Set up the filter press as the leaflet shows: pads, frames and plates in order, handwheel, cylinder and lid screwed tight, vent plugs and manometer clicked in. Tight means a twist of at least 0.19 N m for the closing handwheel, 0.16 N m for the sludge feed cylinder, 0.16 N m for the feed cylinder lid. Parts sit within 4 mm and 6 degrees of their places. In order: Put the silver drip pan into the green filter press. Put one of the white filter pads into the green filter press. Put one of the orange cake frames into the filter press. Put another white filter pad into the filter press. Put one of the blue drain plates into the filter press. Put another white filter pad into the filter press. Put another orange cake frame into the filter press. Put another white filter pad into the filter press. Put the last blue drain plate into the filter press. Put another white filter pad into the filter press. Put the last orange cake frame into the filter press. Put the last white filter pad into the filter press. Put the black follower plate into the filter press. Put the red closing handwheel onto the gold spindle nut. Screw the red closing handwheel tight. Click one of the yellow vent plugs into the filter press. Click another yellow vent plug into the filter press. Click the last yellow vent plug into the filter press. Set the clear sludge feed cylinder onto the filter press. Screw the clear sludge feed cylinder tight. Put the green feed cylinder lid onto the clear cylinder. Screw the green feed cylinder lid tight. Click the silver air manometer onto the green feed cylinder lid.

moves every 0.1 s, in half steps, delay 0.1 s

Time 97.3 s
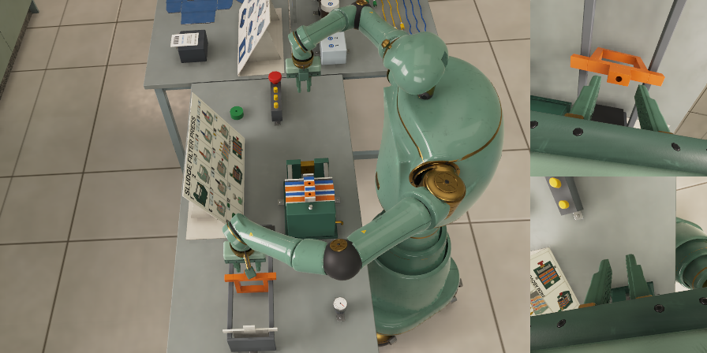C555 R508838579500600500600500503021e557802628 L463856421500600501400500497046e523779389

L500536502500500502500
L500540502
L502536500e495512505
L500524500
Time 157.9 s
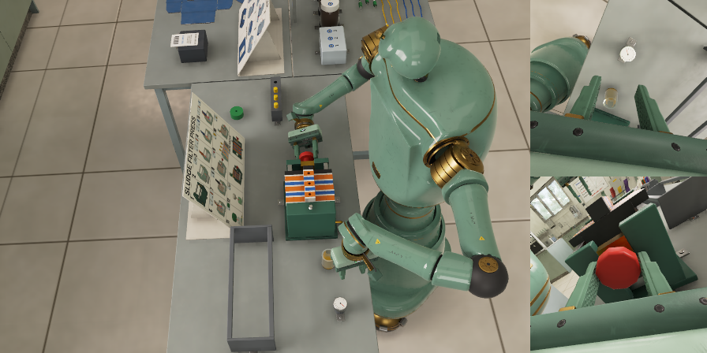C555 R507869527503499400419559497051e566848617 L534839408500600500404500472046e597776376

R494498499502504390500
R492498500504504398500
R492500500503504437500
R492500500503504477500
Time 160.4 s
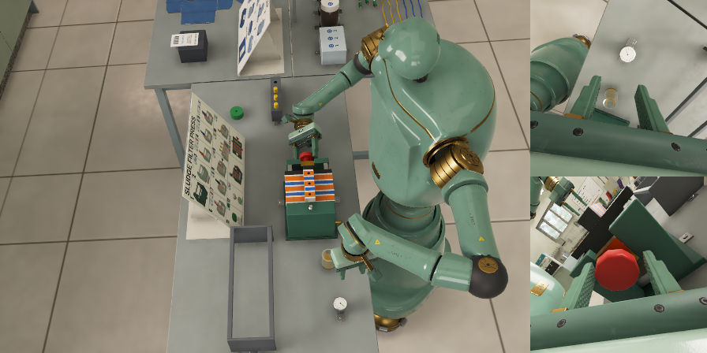C555 R507869527502499400407537498063e568850615 L534839408500600500404500472046e597776376

R500498498500498609500
R501498498500498609500e527528450
R502500500497498608500
R502500500497498608500
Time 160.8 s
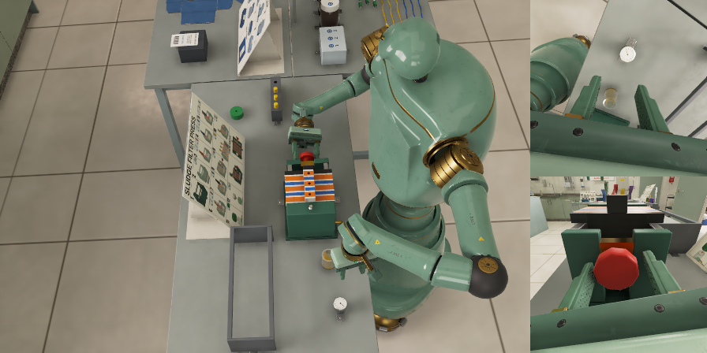C555 R507869527502500400414449498063e574856605 L534839408500600500404500472046e597776376

R500498498498498610500e518522448
R500498498498498610500
R500500500500498609500e513518445
R502500500500498609500
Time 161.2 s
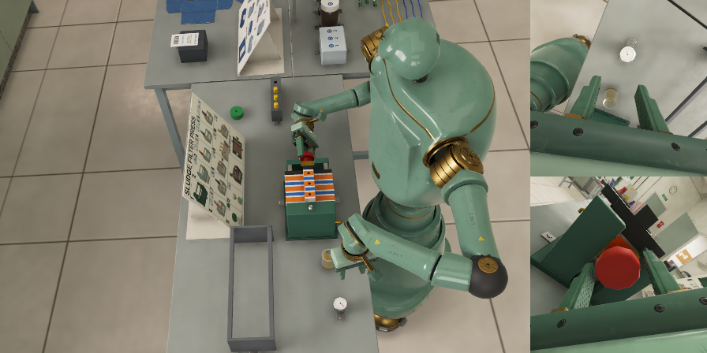C555 R507869527502500400469405500063e578860594 L534839408500600500404500472046e597776376

R501500498498498610500
R500498498498498601482e504512450
R500498500499500562500
R500502500501500522500
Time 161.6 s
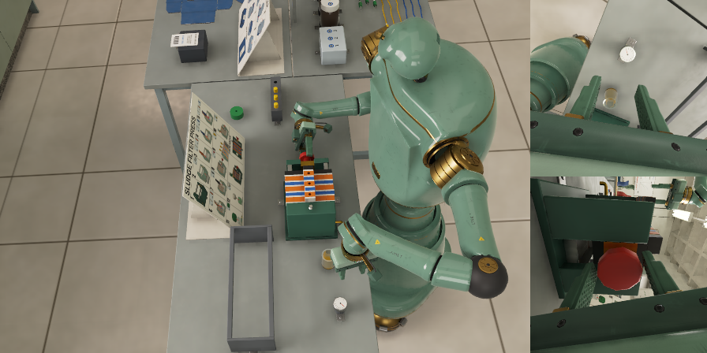C555 R507869527502500400545411501051e579862584 L534839408500600500404500472046e597776376

hold
R500502500502500491493
R500502500501500452500
R500502500501502411500e496490542
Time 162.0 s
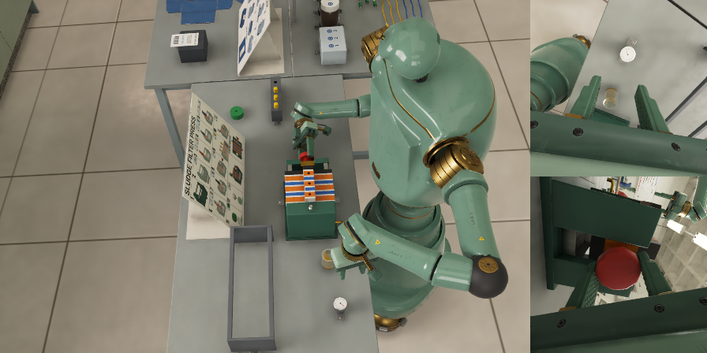C555 R507869527502500400542409501051e579862586 L534839408500600500404500472046e597776376

R500502500503502392500
R500502500502500388500e490486552
R500500500501500386500
R500500500501502386500e486482553
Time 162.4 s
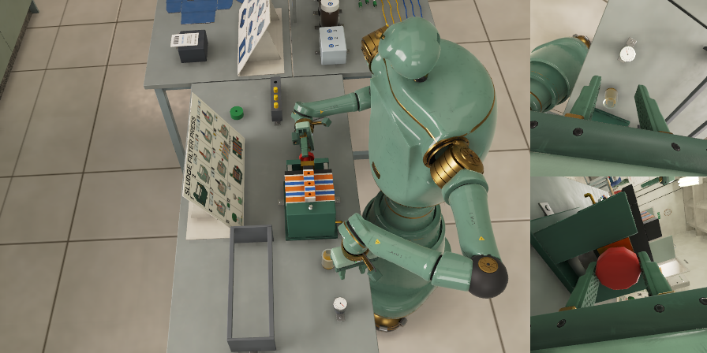C555 R507869527502500400467406500051e577859597 L534839408500600500404500472046e597776376

R500500500502502388500
R498498500502502390500e481478550
R498498500502502390500
R498498500502502390500
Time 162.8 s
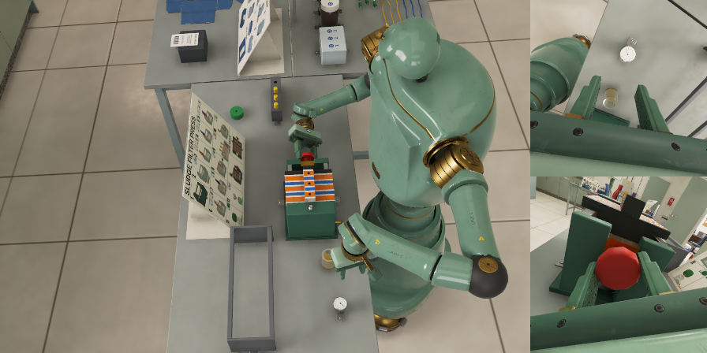C555 R507869526502500400405470498051e572854608 L534839408500600500404500472046e597776376

R496498501502504388500e474474545
R496498501502504388500
R494498501502504390500
R494498501502504390500
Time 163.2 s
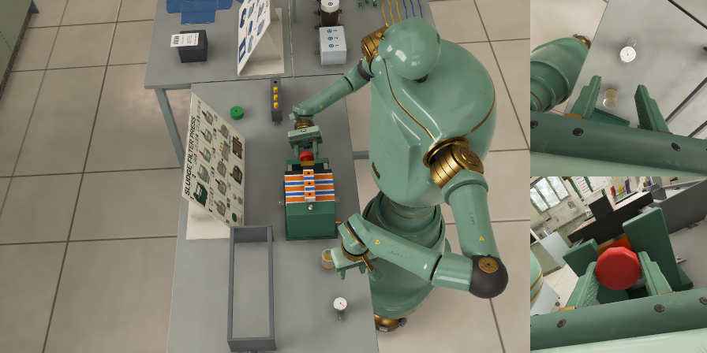C555 R507869526503499400413550497051e566848617 L534839408500600500404500472046e598776376

R492498502502506390500
R492498502504504398500
R492498502505504435500
hold
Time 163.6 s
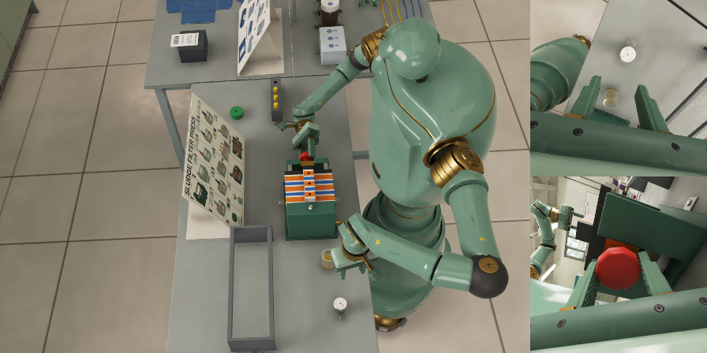C555 R508869526502499400464593498051e559842624 L534839408500600500404500472046e598776376

R492500502501504496500
hold
hold
R498500500500500500500
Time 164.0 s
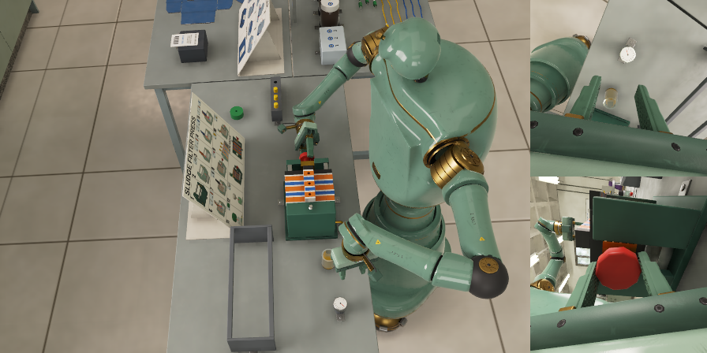C555 R508869526502499400466594499051e559842624 L534839408500600500404500472046e598776376

hold
hold
hold
R500500500500500500500
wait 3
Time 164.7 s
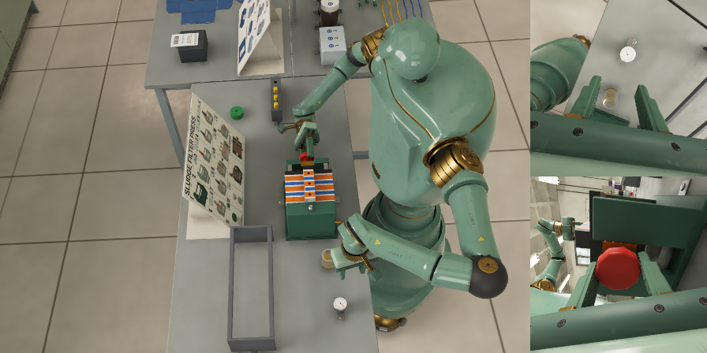C555 R508869526502499400467594499051e559842624 L534839408500600500404500472046e597776376

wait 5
R496500501499502548512
R492500502500500593500
R492500502500500609500
R498498500498498610500
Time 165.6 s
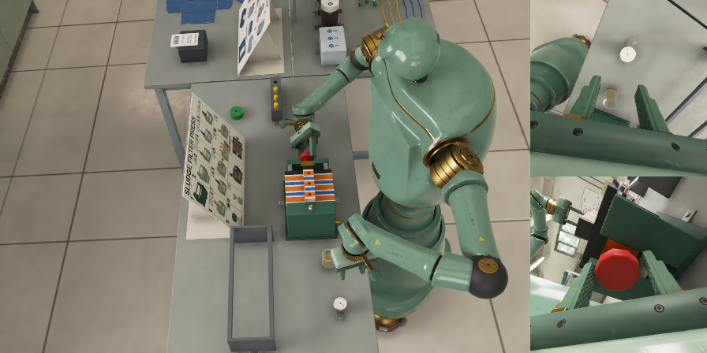C555 R506869527501500400423564499063e564846620 L534839408500600500404500472046e598776376

R502500500498498610500e537534456
R501500498498498610500
R501500498500498609500
R500500500500498609500e527528452
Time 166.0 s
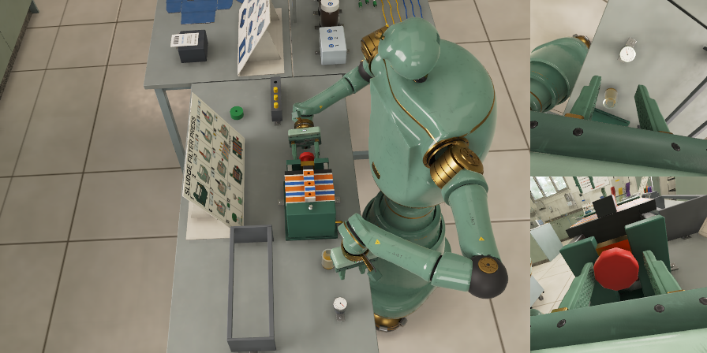C555 R507869526502500400403477498063e571853611 L534839408500600500404500472046e597776376

R500498500498498610500
R502498500497498608500
R501498498497498608500e518522448
R501500498498498610500
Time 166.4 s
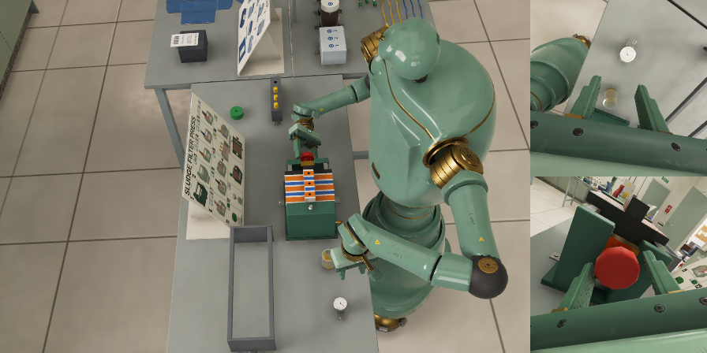C555 R507869527502500400442419499063e576858600 L534839408500600500404500472046e597776376

R500500500498498610500
R500500500500498609500e512516446
R500500500500500609500
R501498498498498601482
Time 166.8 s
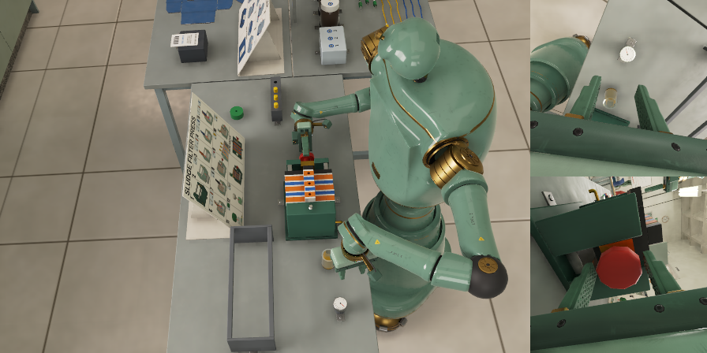C555 R507869527501500400529404500063e579861589 L534839408500600500404500472046e597776376

R501498498499498564500
hold
hold
R500502500502500491500e501500496
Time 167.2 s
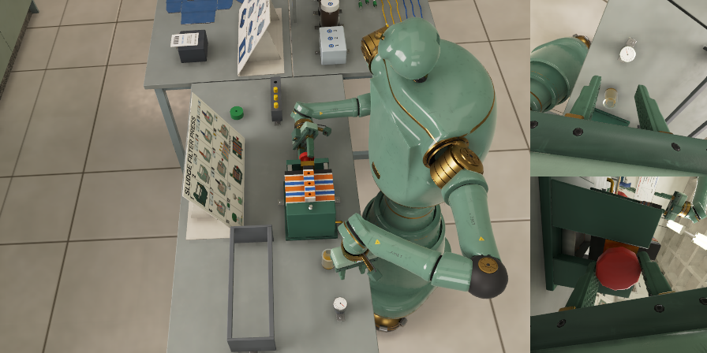C555 R507869526502500400546411501051e579862586 L534839408500600500404500472046e597776376

R500502500501500454493
R500502500502502413500
R500502500503502392500e494488551
R500502500504500388500
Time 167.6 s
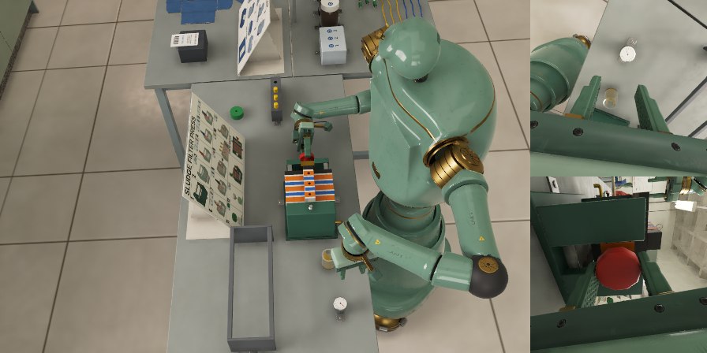C555 R507869526502500400497400500051e578861592 L534839408500600500404500472046e597776376

R500500500504500388500e486484553
R498500500503502386500
R498500500502502388500
R498498500502502390500e479478550
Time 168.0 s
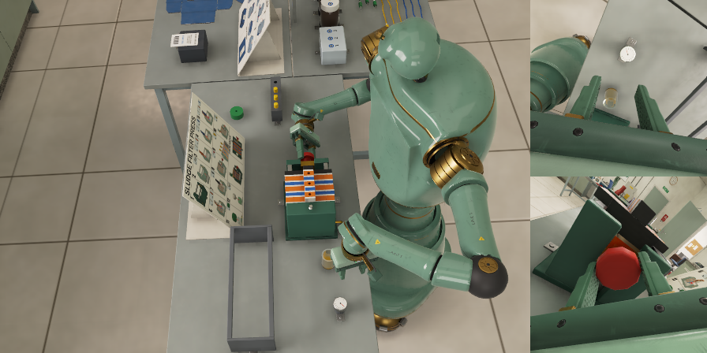C555 R507869526502500400418443498051e574857603 L534839408500600500404500472046e597776376

R498498500502502388500
R496498501502502388500
R496498501500504391500
R494498501502504390500e473472542
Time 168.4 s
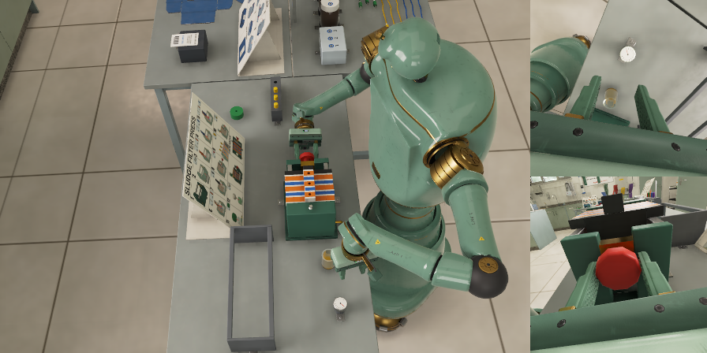C555 R507869526503500400401511497051e569851614 L534839408500600500404500472046e598776376

R494498501502504388500
R492498502502504390500
R492498502502504390500
R492498502504504396500
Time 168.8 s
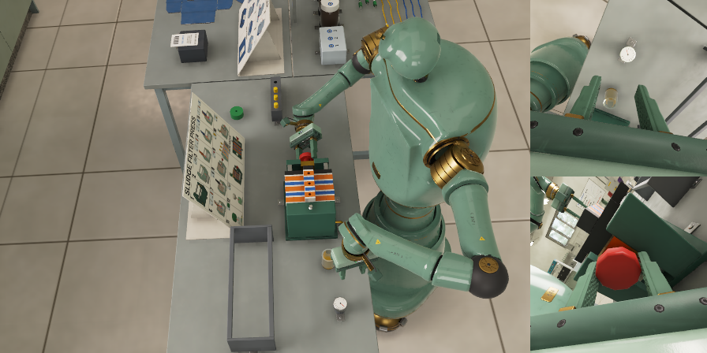C555 R507869526502499400446584498052e562845621 L534839408500600500404500472046e598776376

R492500502504504431500
hold
hold
hold
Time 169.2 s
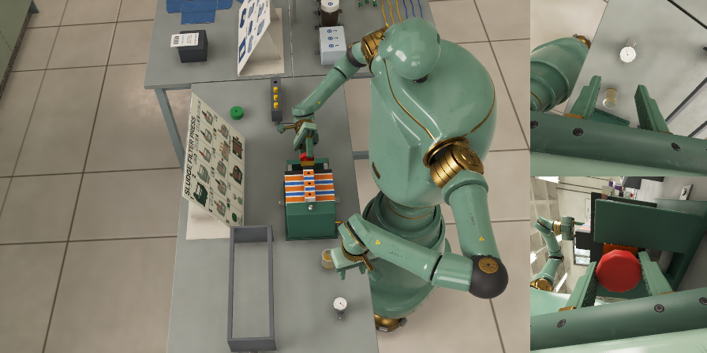C555 R507869526502500400464593499051e559842624 L534839408500600500404500472046e597776376

R500500500500500500500
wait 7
R500500500500500500511
hold
hold
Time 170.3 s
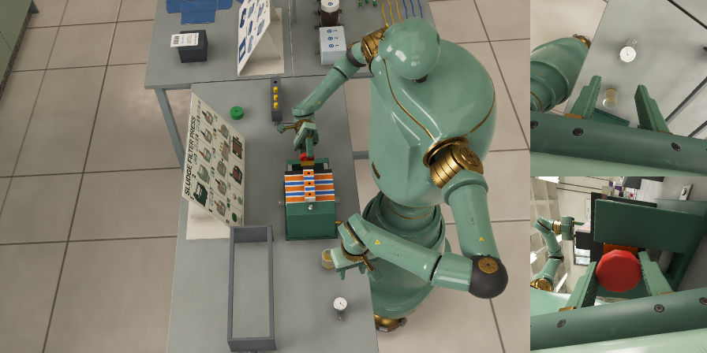C555 R507869526502500400464593499062e559842624 L534839408500600500404500472046e597776376

hold
R501498506
R498500527501500496500
R496500550501500498500
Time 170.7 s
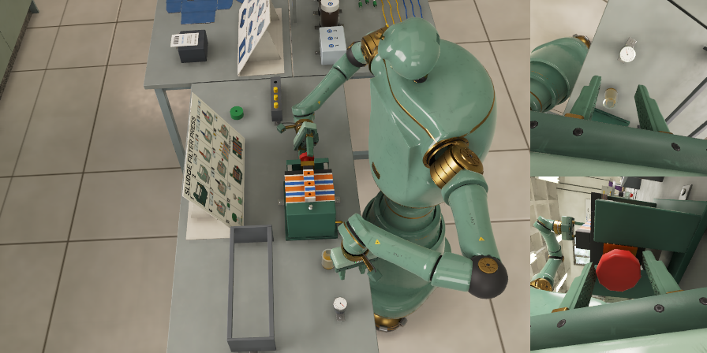C555 R507869529502500400465594500062e559841625 L534839408500600500404500472046e597776376

R496500569504496507500
R497500579505492521470e504470526
R493500580512482540500e493472522
R489502573519474559500
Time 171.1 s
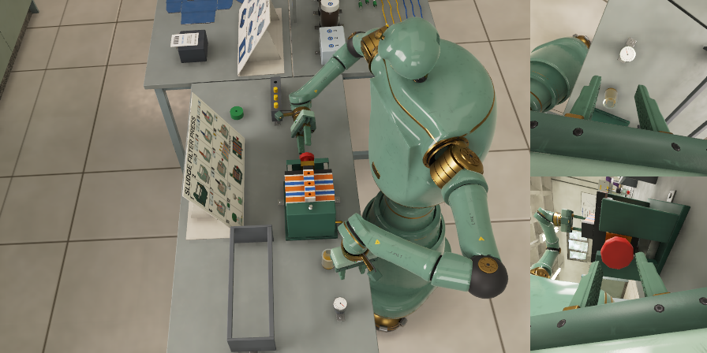C555 R505869546509508401445584502032e559834631 L534839408500600500404500472046e597776376

R486502561520470567500
R486502551521470569500
R486502543523470569500
R485502539523468569500
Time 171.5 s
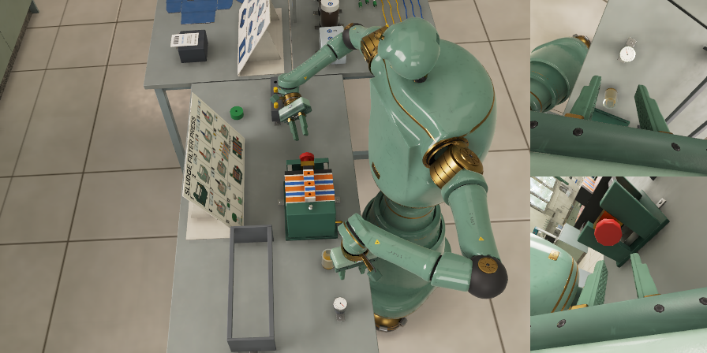C555 R503870555519529406414551499032e555828635 L534839408500600500404500472046e598776376

R482504537522466567500
R482502537520464565500e491486506
R483502539519460561500e488490503
R483502539520454559500e482488502
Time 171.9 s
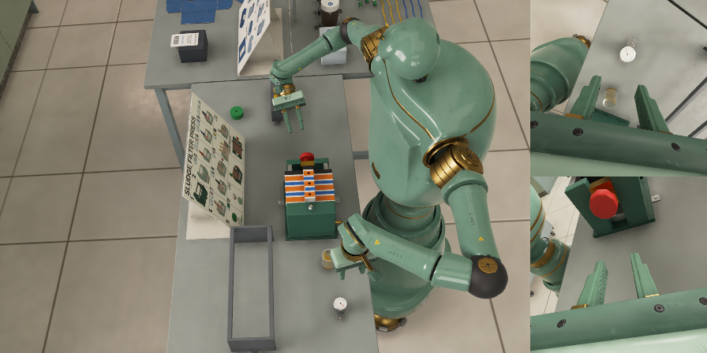C555 R498871565522556420403502474032e552825636 L534839408500600500404500472046e597776376

R483500539520450555500e478488501
R483500539517446552500
R481500542516442550500
R481498542516440548500
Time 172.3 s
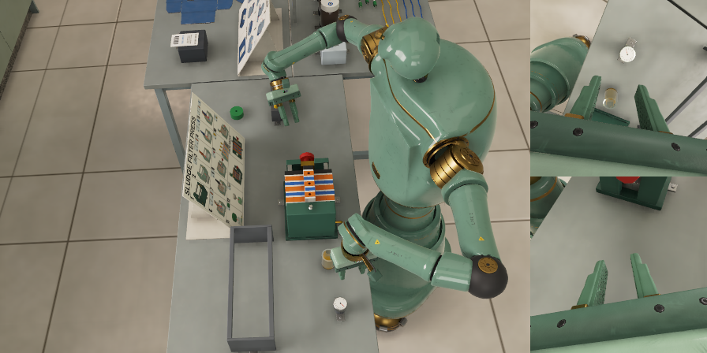C555 R495871572525573436423475441032e547822636 L534839408500600500404500472046e597776376

R483498541515438544500e479496497
R483498541514438540500e480500495
R481498540515436537500e482500494
R481498540515434536500e484498494
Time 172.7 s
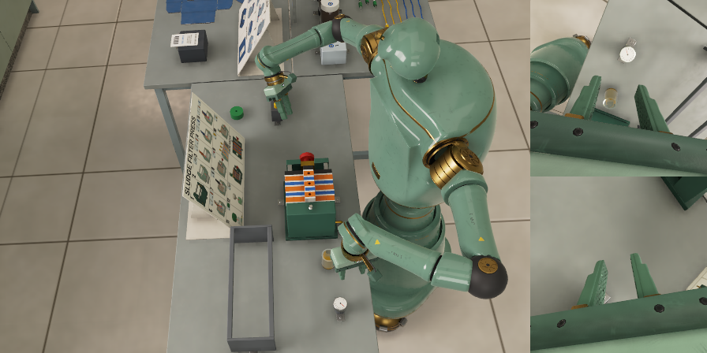C555 R491871581525587457468465412032e543821635 L534839408500600500404500472046e598776376

R481498540514432534500e486502493
R481498540516432533500e490504494
R479498540518430531500e495508495
R479496540518430531500e501510494
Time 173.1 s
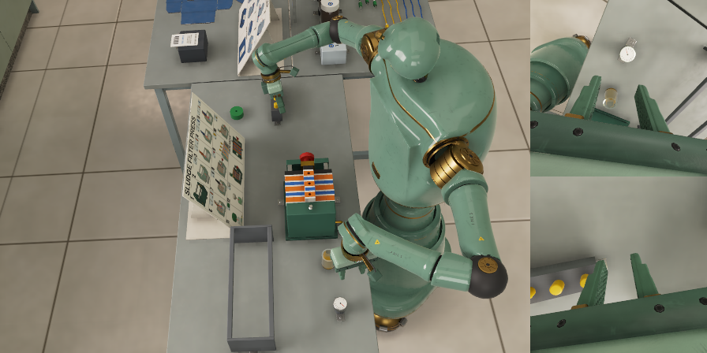C555 R485870591516597482531478407032e541822634 L534839408500600500404500472046e597776376

R479496540519432528500e507516494
R480496538519436526500e511520493
R482496529515448521500e513520493
R488496519512464514500e511516493
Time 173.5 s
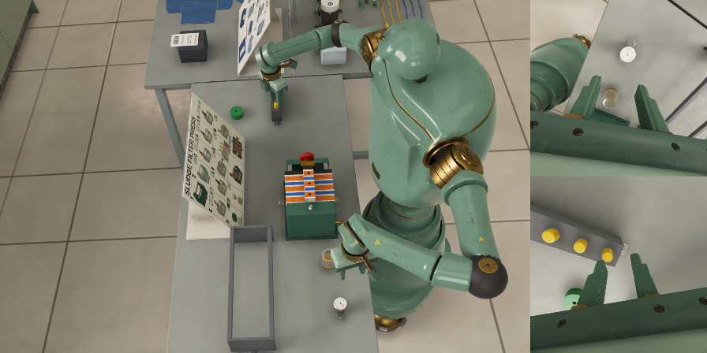C555 R482869597504600497566496425032e543826633 L534839408500600500404500472046e598776376

R494498510506482507500e507510496
hold
hold
hold
hold
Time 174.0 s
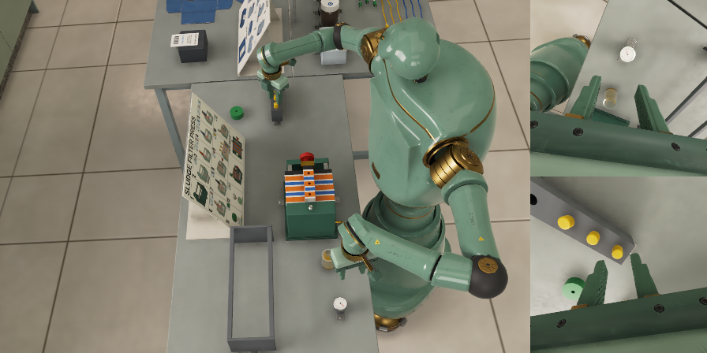C555 R481869598501600500572500431032e544827632 L534839408500600500404500472046e597776376

R502500500
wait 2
R502502500
R503516503500500502500
R503530505
R503538503
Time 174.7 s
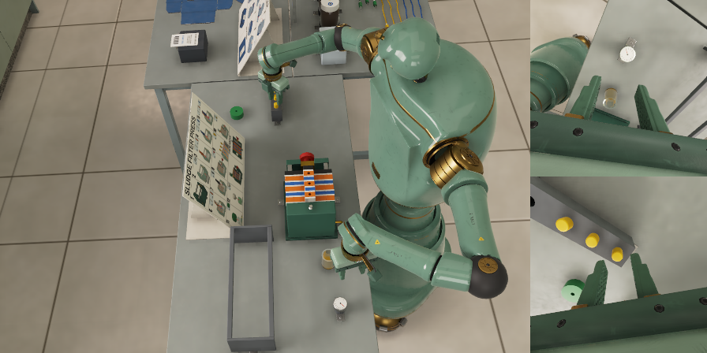C555 R481874599500600500572500431032e546830631 L534839408500600500404500472046e597776376

R502534501
R502524500
R502514500500500500468
hold
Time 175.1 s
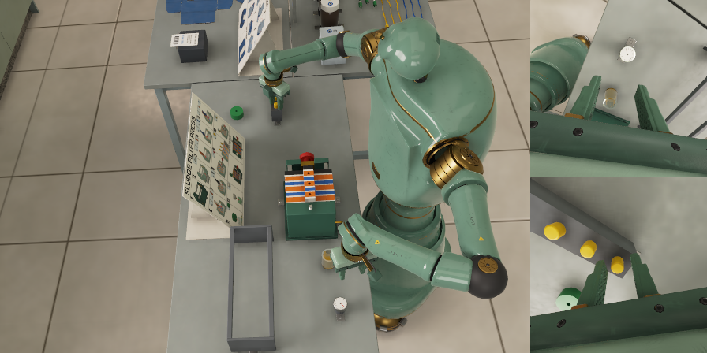C555 R481878599500600500572500431017e547834629 L534839408500600500404500472046e597776376

hold
hold
hold
hold
R500478500e493490506
